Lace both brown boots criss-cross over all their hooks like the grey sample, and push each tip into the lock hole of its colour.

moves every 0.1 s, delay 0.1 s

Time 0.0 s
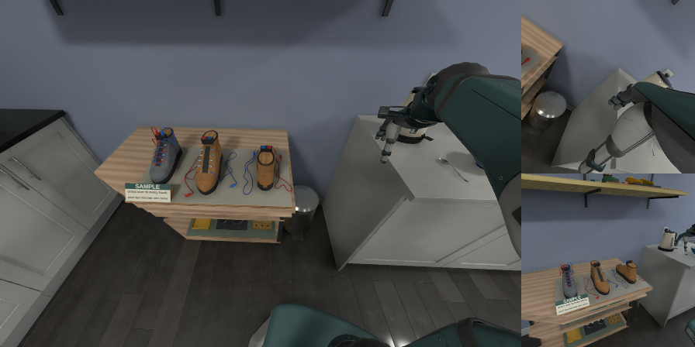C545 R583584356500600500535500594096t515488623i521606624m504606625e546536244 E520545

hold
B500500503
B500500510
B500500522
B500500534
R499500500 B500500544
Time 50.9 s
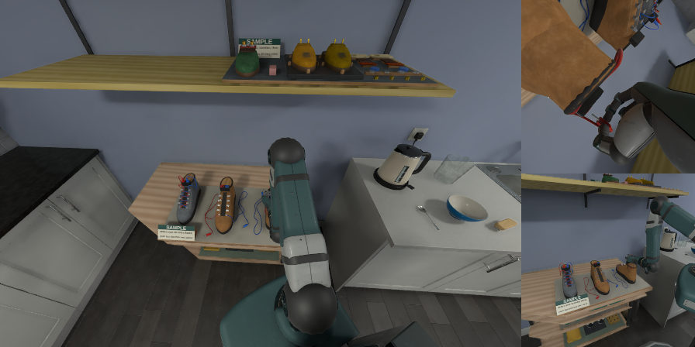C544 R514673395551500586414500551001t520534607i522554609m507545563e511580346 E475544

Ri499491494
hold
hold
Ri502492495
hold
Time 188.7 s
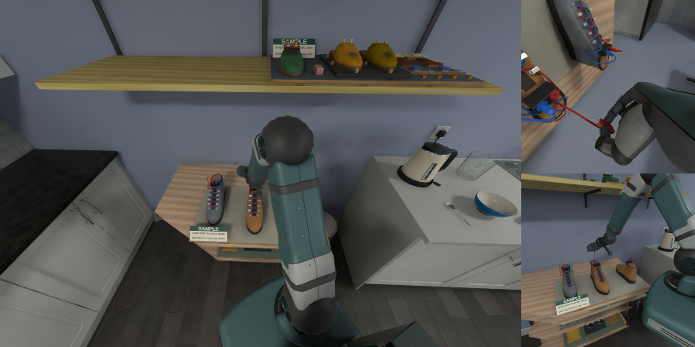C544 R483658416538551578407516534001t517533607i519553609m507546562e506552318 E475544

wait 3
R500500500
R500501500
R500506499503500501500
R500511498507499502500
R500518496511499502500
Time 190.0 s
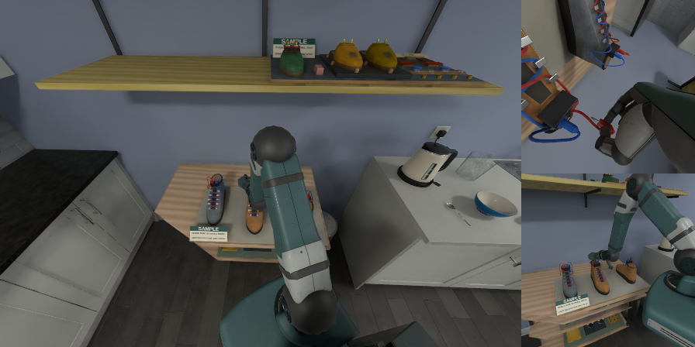C544 R483670414534530589406502535001t517533607i519553609m507545563e501564331 E475544

R500511498508500501500t500505497
R501508498505500501500
R501505499503500500500
R500502499t501507495i502489493
hold
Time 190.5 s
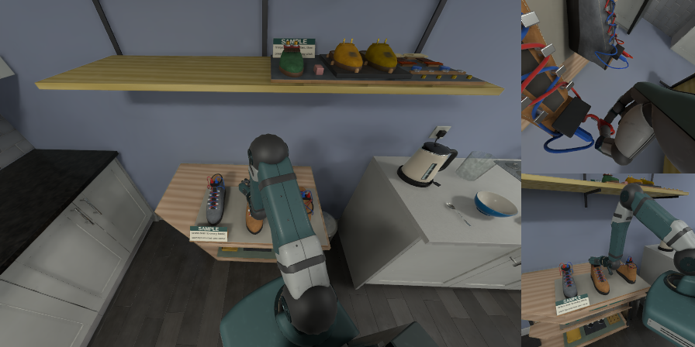C544 R483674413533521592406498534001t517533607i519553609m507545563e499573338 E475544

hold
hold
hold
hold
hold
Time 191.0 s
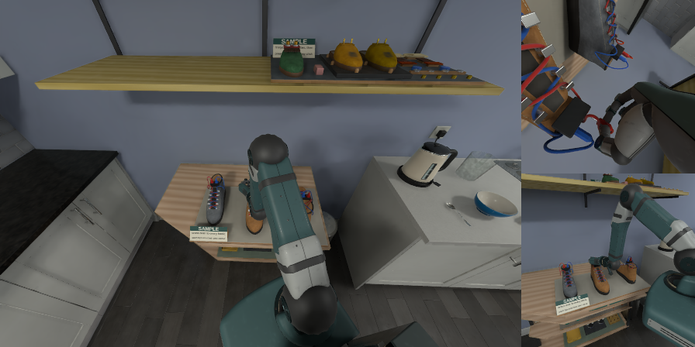C544 R483674413533521592406498534001t518533607i521553609m507545563e499573339 E475544

hold
hold
hold
hold
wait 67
R500493502
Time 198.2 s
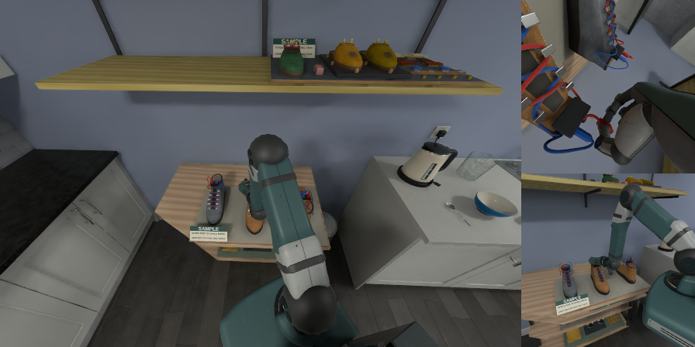C544 R483674413533521592406498534001t518533607i521553609m507545563e499573339 E475544

R500486505
R501480509
R501479513500501500500
R501482521500501500500
R502489527500502500500
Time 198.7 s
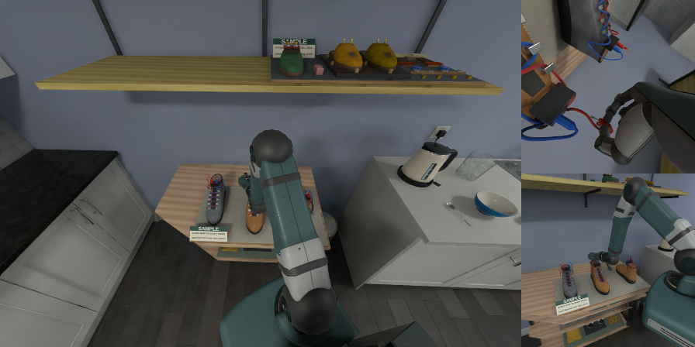C544 R483666417534521592406498535001t518533607i521553609m507545563e500568335 E475544

R502496530500502500500
R502502529500502500500
R501511522
R501519512t500509495i500487492
R500518496t500508495i500488492
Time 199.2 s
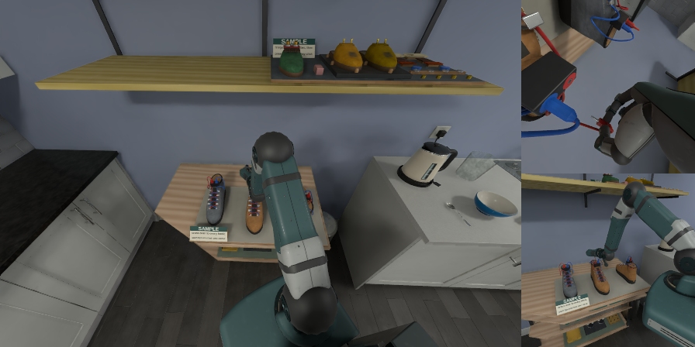C544 R484667431537520591408498538001t518533607i521553609m507545563e502571338 E475544

R499512481500499500500t500507496i500489493
R498506472500498500500
R497502470500498500500
R498501474
R499501479500499500500
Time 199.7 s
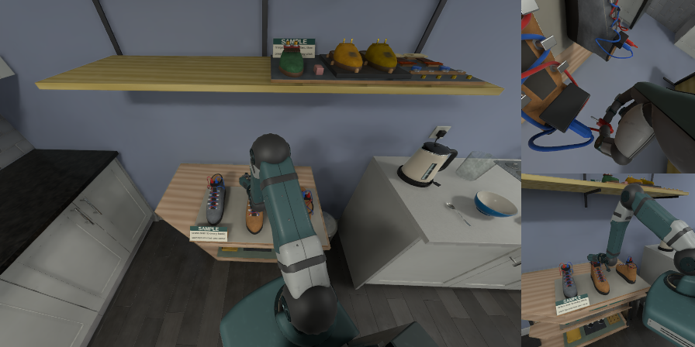C544 R483672420535521592407498536001t518533607i521553610m507545563e500573339 E475544

R500502484500499500500
R500503488
R500504493
R500505496
R500504498500500500500
